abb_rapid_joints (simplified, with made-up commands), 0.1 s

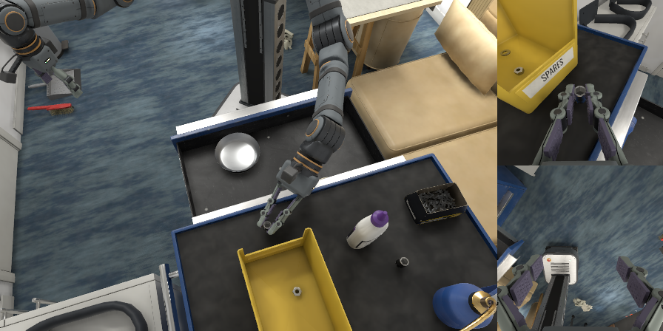R joints 56 0 60 0 -116 0, 642 -216 1030, 0 0 -100, 0 -100 0, 106. L joints 29 38 65 63 -46 144, 715 466 998, 84 -15 -52, -18 -98 0, 16. Torso joints 763. Camera 911 560 1693, -39 -26 -88, -48 88 -5
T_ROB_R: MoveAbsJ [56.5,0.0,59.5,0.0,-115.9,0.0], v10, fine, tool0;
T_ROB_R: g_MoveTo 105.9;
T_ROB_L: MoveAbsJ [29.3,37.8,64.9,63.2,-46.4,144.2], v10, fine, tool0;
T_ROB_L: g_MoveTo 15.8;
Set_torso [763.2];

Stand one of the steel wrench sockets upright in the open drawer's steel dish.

T_ROB_R: MoveAbsJ [56.4,0.0,59.6,0.0,-115.9,0.0], v10, fine, tool0;
T_ROB_R: g_MoveTo 106.0;
T_ROB_L: MoveAbsJ [20.7,43.8,77.9,71.2,-49.6,145.4], v600, fine, tool0;
T_ROB_L: g_MoveTo 0.0;
